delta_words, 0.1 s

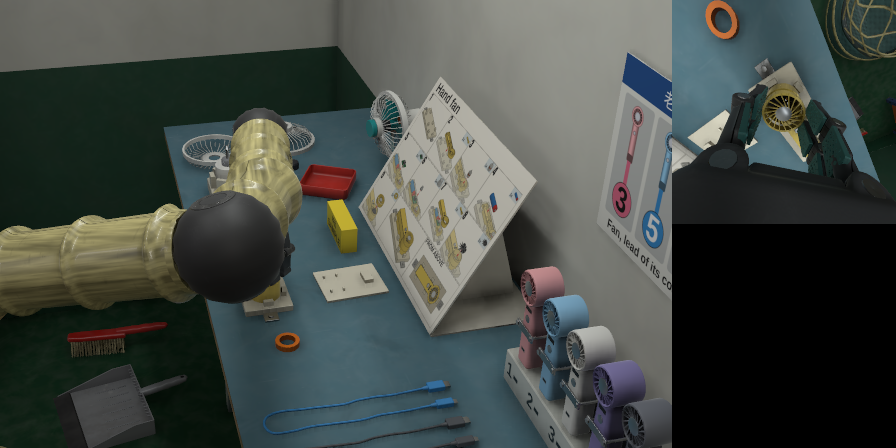R -107 856 1307, 0 100 0, -83 0 55, 52. Base. Camera 929, 1 51 86, 100 -2 0

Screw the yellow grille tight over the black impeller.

R right 1 down 8 near 1 close 2 B500500500
